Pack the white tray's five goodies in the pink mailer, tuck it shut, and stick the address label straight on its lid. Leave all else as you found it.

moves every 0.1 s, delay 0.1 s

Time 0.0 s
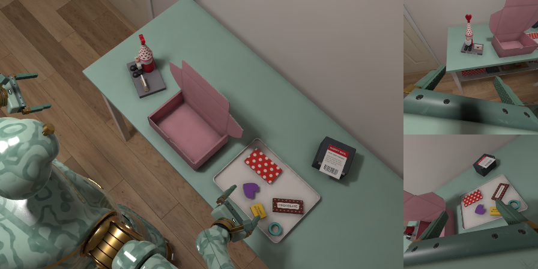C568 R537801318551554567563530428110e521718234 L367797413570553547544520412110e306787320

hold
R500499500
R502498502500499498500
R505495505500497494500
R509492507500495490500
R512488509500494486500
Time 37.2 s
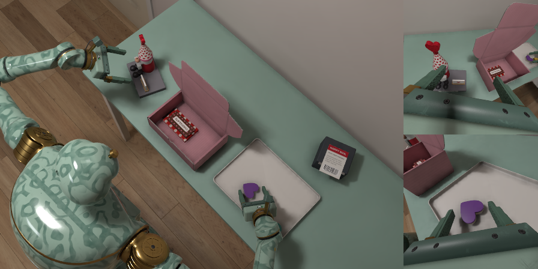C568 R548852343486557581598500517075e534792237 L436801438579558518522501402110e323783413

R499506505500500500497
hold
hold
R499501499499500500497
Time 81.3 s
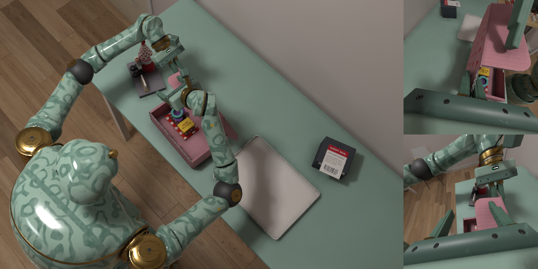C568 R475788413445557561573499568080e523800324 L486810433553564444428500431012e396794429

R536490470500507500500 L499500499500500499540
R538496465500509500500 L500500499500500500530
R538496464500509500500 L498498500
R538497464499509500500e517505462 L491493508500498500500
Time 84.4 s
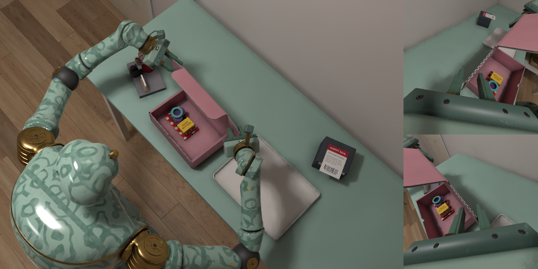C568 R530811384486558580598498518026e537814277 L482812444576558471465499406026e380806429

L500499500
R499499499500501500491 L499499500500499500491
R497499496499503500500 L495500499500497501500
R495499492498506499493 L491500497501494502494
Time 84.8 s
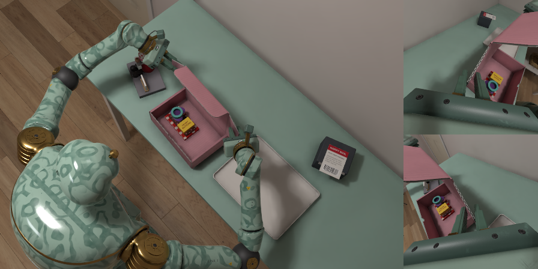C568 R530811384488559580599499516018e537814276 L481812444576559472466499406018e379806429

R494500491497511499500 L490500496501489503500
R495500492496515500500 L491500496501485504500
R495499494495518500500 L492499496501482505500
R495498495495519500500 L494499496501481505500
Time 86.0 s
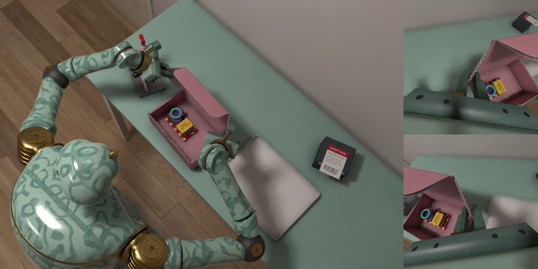C568 R524812380525570567594499466012e540805284 L476813439571570511516499401014e372805429

hold
L500499500500500500500
R499499499500502500500 L499499499500499500500
R498499499499505501500e502490505 L499498497500494502500
R495498499497509501500e505475509 L499497495500490503500
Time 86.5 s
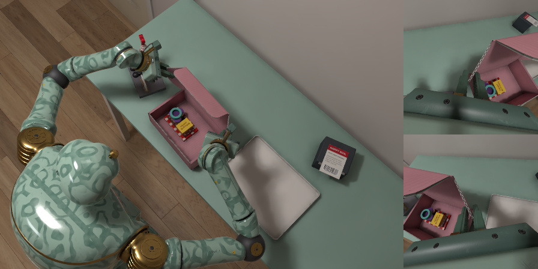C568 R524812380526570567593499464013e540803285 L476813438570570512518499402014e373804430

R493498500497514501500e506462514 L499498493500486504500
R492499501497517502500e504457519 L499499492499482505500
R493499501496519503500e500460524 L499499491499481505500e516486504
R492499501496518503504e496466527 L501498490499482504503e515479504
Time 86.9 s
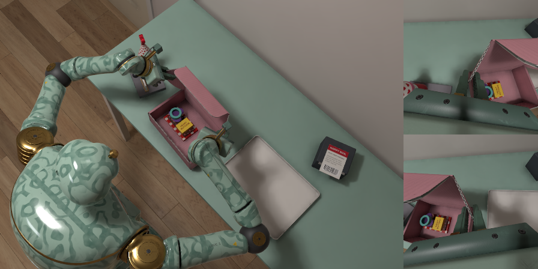C568 R522812380537574556584500445012e541787293 L476812436561575526539499408013e378800431

R489498503497518502500e492469529 L502498489499482503500e517476503
R487498505498516501500e490474529 L502498487499483502500e518477502
R487499507499513501500e488477527 L504499485499486502500e519479501
R487499509499510502500e488481523 L506499485499490502500e518480500
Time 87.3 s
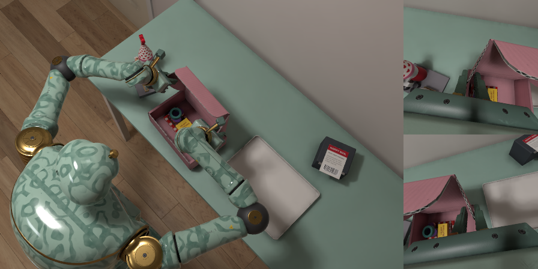C568 R517812382548577542567499426017e537775305 L477812431550578539562500421016e386790432

R488498511499506501500e488484521 L508499486499494501500e517482498
R489498511500504500500e489487517 L509499488500496500500e515485498
R492499511e492490513 L509498491e514490497
R496499507501498499500e496493504 L506498495501502499500e504494500
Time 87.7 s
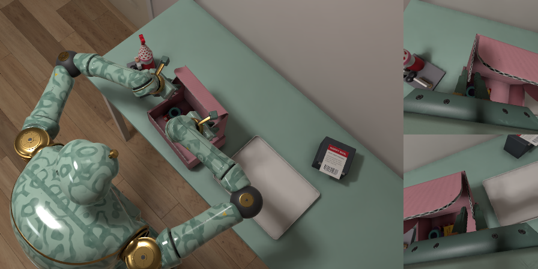C568 R513812386551578537559499419017e533769313 L481812426545578543569500427017e392784431

R501499497503492497500e506495488 L498499501502508497500e484498503
R504499490504487496513e512497475 L491499505503513495514
R505498489504485495500e513496471 L490499506504515495500e467509504
R506500491504484495518e512499469 L493501508504516495519e468511503
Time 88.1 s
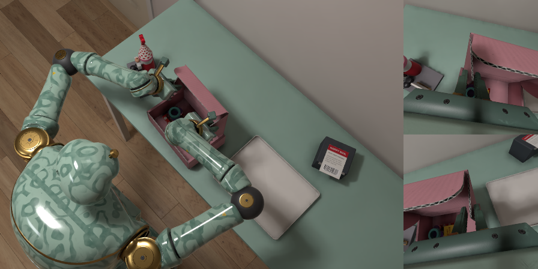C568 R514812385549574547569500428030e536767305 L479812427554575539558500419031e382785432

R510500493505484496500e513507466 L495501512503516494500e468513501
R514500494505484496506 L496501515502516494506
R516500496505485496500 L500499517502515493500
R515499498505487497500 L499498514504514494500
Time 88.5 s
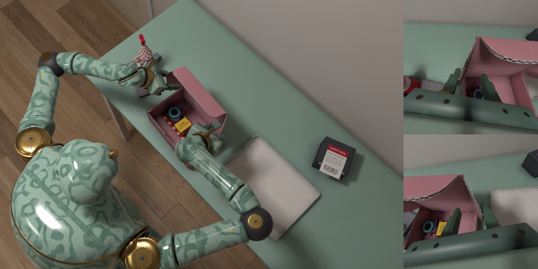C568 R518812382542567561583499444046e541770293 L478812431567569529540500408047e372789432

R509499499 L492495507508513498500
R502499498500498500500 L486491500512512502500
R499499499499499500500 L484490498513512503500
L485492499513512503518
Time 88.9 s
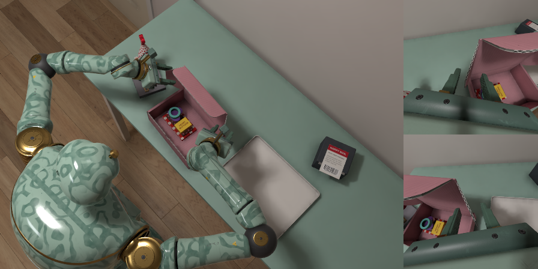C568 R522811382535564568589499455046e543773285 L474810435574564522518512402047e362789431

R500500499 L486493500513511503500
R499500499499499501500 L487494502513511504500
L490495504513512504500
L492497507513512503500
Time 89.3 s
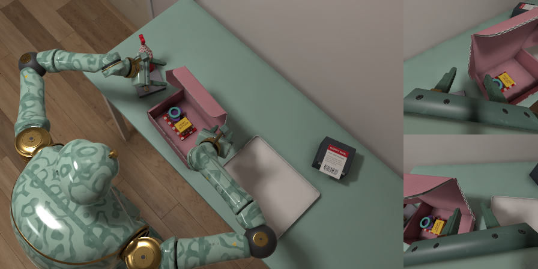C568 R521812382534565568590499456046e543773284 L468807435575563522500532405065e356786430

R500499499499499500500 L493499509513511503500
L494499510513511503500
R500499499499499501500 L494498509513511503500
L495497510513512503500
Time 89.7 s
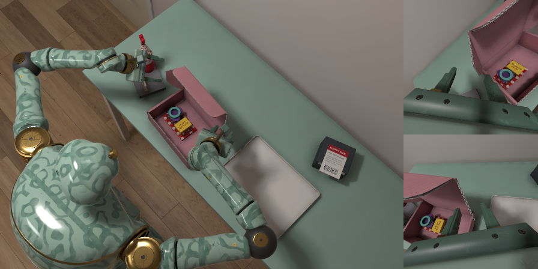C568 R522811381533566568590499457046e543773284 L465807439575562521482550415065e352785429

L499497510513512504500
R499500499499499500500 L503496510513511504500
R499500499 L508494510513511503500
L512491510513512503500
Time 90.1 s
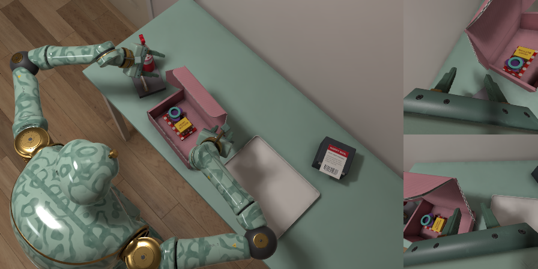C568 R522812381532567567591499458046e543773284 L466805444575562520465564431065e354784430

R499499499499499501500 L515490510513512503500
L516490510513511503500
R500499499499499500500 L516491509513511503500
L516493505513511503500
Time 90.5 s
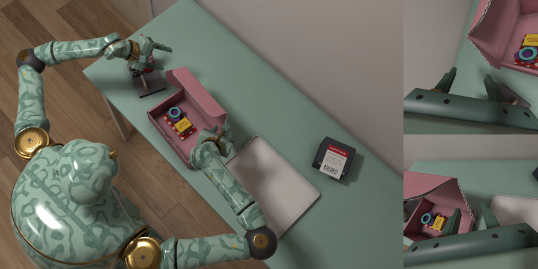C568 R521811381530568567591499459046e543773283 L472801448576562519452573452065e361781432

R499500500499499500500 L516496498513512503500
R499500499 L516499491513512503500
R499499499500499501500 L517501487513511503500
L514501488511509503500
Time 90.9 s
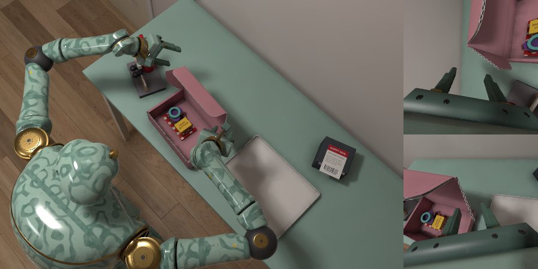C568 R521811381529569566592499460046e543773283 L480800447576562517441578477065e368780432

L507500493506505502500
R500499499499500500500
hold
hold
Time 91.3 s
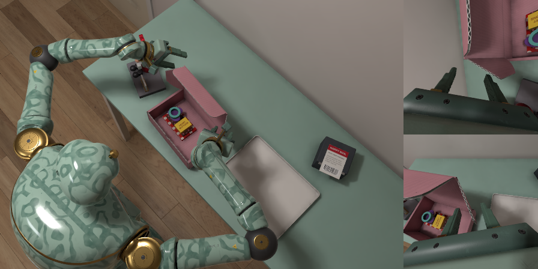C568 R521811381529570566592499461046e543773283 L483801445576563517438578487065e370779433

hold
hold
R500500500
R500500499
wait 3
R487501502500504500500 L501499489501500501500e502493500
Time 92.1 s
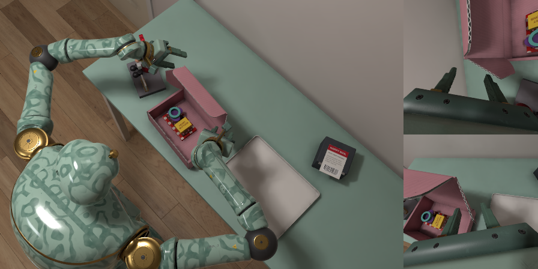C568 R521811381529570566592499461046e543773283 L483801445576563517438578487065e370779433

R475501505500507500500 L503498479502500502500
R475500506500505500500 L503498480502500502500
R483499506 L502499486
R489500506 L503499490
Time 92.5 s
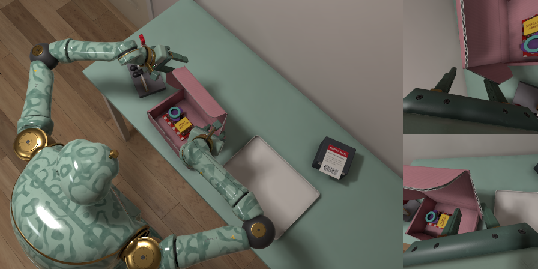C568 R513812383533570564589499455046e541771293 L484800438574564519437577489065e372777433

R491499506 L504499491
R492499507 L504499492
R493500506 L503500492
R494501501500498500500 L498502492499501499500
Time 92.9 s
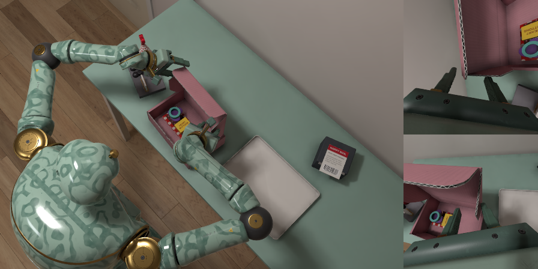C568 R510812385533570563589499455046e540770297 L485800435574564519436576489065e374776433

R493502497500495500500 L492504490499503498500
R490504492501490500500e504504487 L487504489498507495500
R487506488502484500503 L484505487496510493500
R486507487502481499500 L482505486496511492500
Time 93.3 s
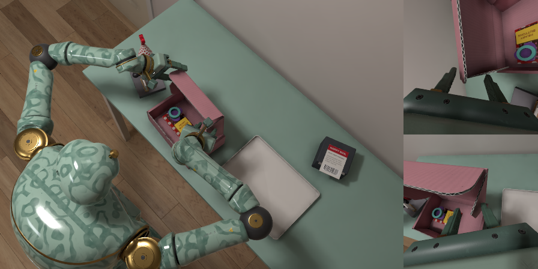C568 R506813383526569567593499464048e541772292 L481802430578561512440579492065e366780432

R487509487502481499500 L483506486496512492500
R488510487502482500500 L484509487496512492500
R489511487502482500503 L484511487496512492500
R490511488502482500500 L484512487497511493500
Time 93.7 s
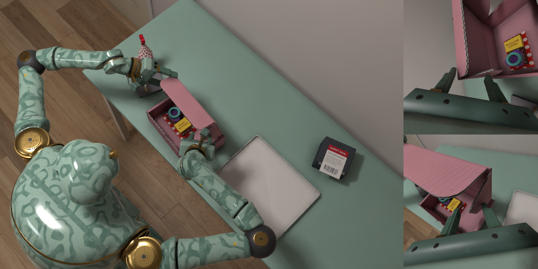C568 R501817377507567574600499492053e544779280 L474805424586550494450586497065e354787430

R491512489502481500500 L484514488497511494500
R491513489502481501500e500506475 L484515489498509497500
R495512488502483502540 L485515490500507501500
R511503479499491505540 L485515491502505507500
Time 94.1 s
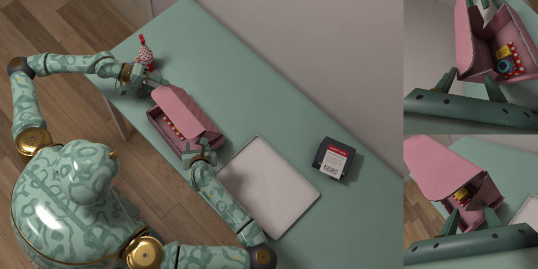C568 R497823372486564575598499519067e544782269 L467809419588542480457590502065e346790427

R528494473496498508514 L484516492504502512500
R538486488496501510500 L484516492505501515500
R542484511496502509500 L485517494505501515500
R541484527495502509500 L486517495505500514500
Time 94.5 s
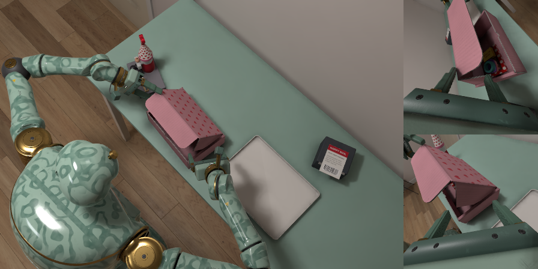C568 R509820366476565572597511523096e542779258 L460815414580556479444582509065e345787426

R532486533495501509500 L486516494505500512500
R511494538496502509500e504495542 L489515493504501507500
R491503544496502509500 L491516494502501504500
R478510546496502508500 L494511497
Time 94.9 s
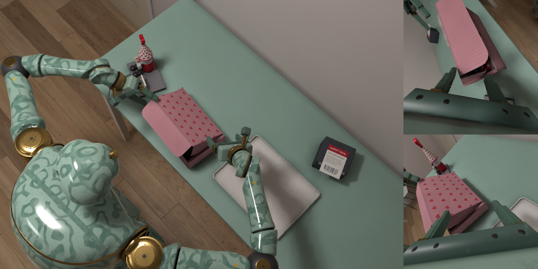C568 R519816382468566568595526519096e544778276 L455822412571568483434573514065e344787426

R472513544496502508500
R469513543496502508500
R469513542497502507500 L500499499500500500500
R469516541497502507500
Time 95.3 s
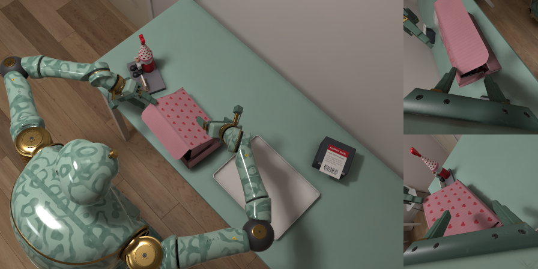C568 R508821401461566565591539515096e540781297 L454824412571569483433573514065e344787426

R469520540496502507500
R469527535496502507500
R472531529497502507500 L500500500
R482521516
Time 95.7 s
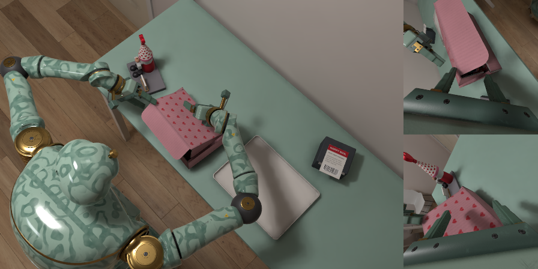C568 R495831418456565562586549510096e532789315 L454824412571569483433573514065e344787426

R493507504500500501500
hold
hold
hold
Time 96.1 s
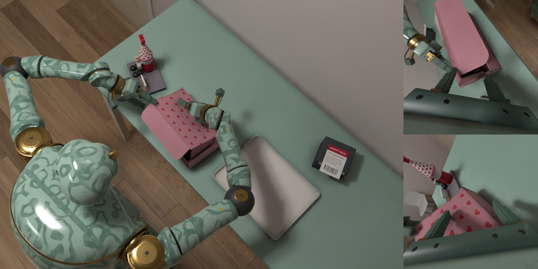C568 R492834420454564562585551510096e531791316 L454824412571568482433573514065e344787426

hold
R495501498500499500500
R491501497500498500500 L498497498
R492502497 L490484489501503499500
L484471479501507498500
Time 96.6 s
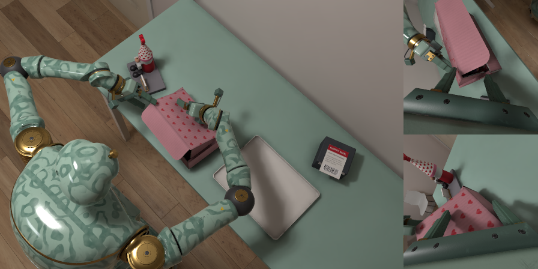C568 R490834420453564561585552511097e531791316 L454823411571568482433573514065e342786425

L492476473502511497500
L504487470502514497500
L513496470502516496500
L516500470502517496500
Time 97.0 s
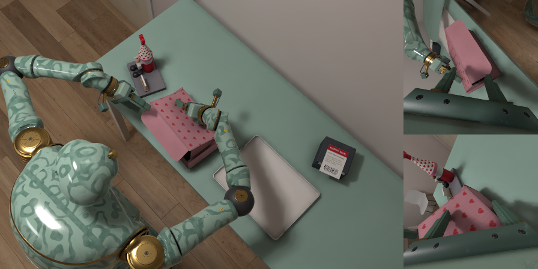C568 R490834419453564561585552511097e531791316 L452815399570566472440575528065e344785426

L517503471501516496500e527503510
Re500496501 L517505473501514496500
L517510479502512496500
L516514484503510496500
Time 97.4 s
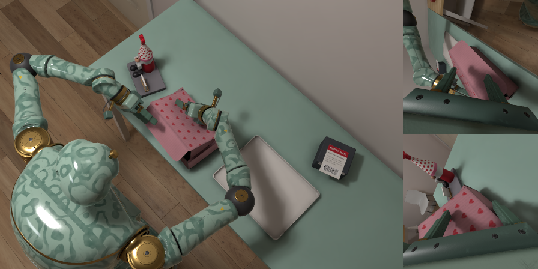C568 R490834419453564561585552511097e531790316 L459816389566563459451577541065e353786430

L515516493502507498500
L514514502501504499500
L515512508
R499500500500500499500 L515509510
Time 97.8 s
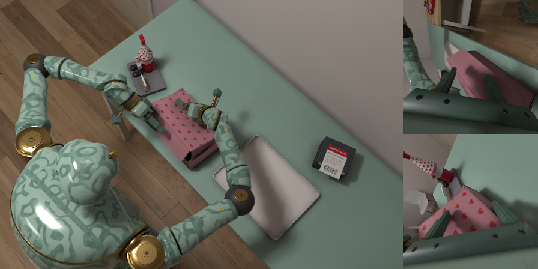C568 R490835419453564561585551511097e531790316 L466823386563562454459577548065e363791431

R498502500501498498500 L509505507
R496504500503496497500
R496506500503496496500 L499500500
R496507500502496496500
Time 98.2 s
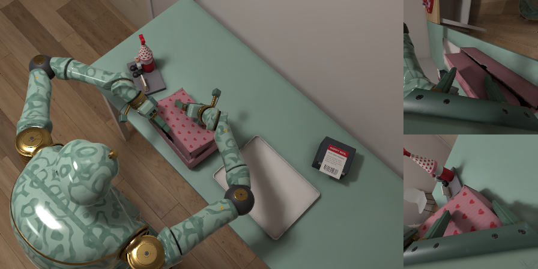C568 R489835420453564561586548515097e531791316 L469825388563562453459577548065e365792431

R497506500501497497500 L499500500
L500499501501500499500
hold
R499503500
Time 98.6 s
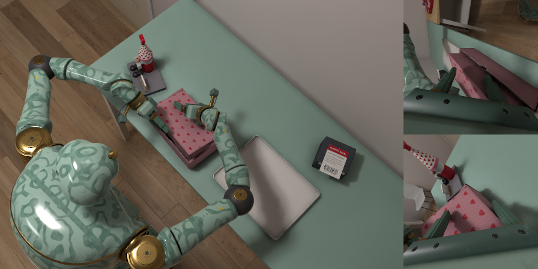C568 R489836420453564561587546519097e531791317 L469825387563562453459577548065e365792431

R499503500500499498500 L499497502
R499504498503495495500 L491492503500498500500
R500505497506491491500 L483486506500496500500
R500506497507489489500 L483485515499491501500
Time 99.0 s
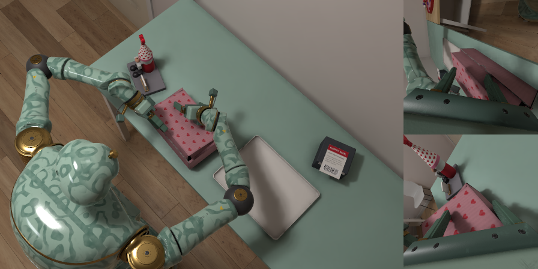C568 R489837419452563561588540527097e531792316 L465822389564562455457577547065e360790431

R500507497507489489500 L486488522498486503500
R500508498507490490500 L488489526497484505500
R501507499506492491500 L488489528497483505500
R501505500 L488490528497483504500
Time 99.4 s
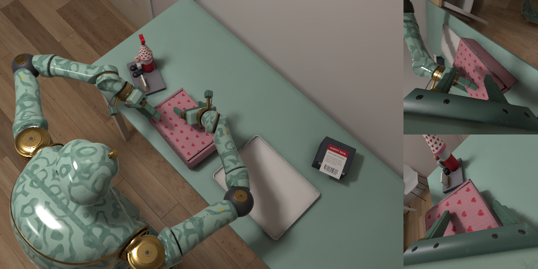C568 R489839419452564561587524543097e531794316 L459818400569565468443576532065e350786429

L488490527497483504500
L488491527497484505500
R501499499 L489491525497484505496
R506482495501499498500 L494495513493486505500
